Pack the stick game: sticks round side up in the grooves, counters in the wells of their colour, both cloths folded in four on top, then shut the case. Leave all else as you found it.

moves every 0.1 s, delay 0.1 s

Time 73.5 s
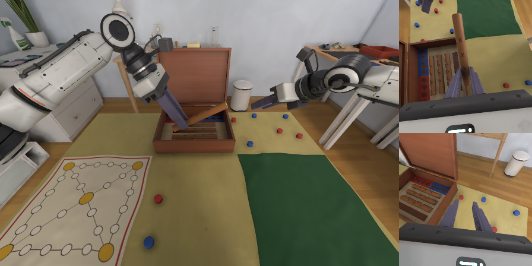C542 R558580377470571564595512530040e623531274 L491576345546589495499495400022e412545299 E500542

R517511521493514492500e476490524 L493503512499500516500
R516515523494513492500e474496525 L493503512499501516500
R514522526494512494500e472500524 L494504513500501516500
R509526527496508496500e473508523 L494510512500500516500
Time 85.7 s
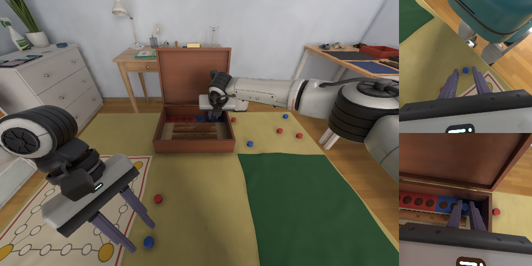C542 R517605396499582558600500501020e570536304 L471598276535591476443500418040e377550269 E500542

hold
hold
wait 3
R500496499
R500492498
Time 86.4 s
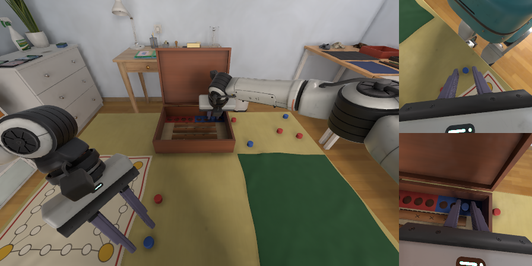C542 R517605396499582558600500501028e570536304 L471598276535591476443500418040e377550269 E500542

R500486496e503488499
R500480495
R501473493
R502469492
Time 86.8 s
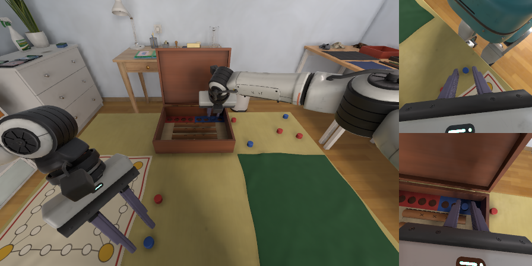C542 R517598394499582558600500501028e572530303 L471598276535591476443500418040e377550269 E500542

R509469492499501500500
R519472493499501500508
R530483497500502500500
R538494500500502500500
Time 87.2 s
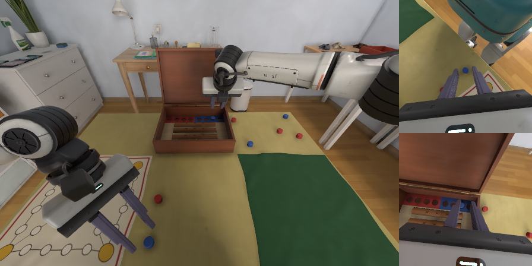C542 R522586391500582557600500500028e577525301 L471598276535591476443500418040e377550269 E500542

R541501501499502500500
R541501502500503500500
R540501502
R541501502500502500500
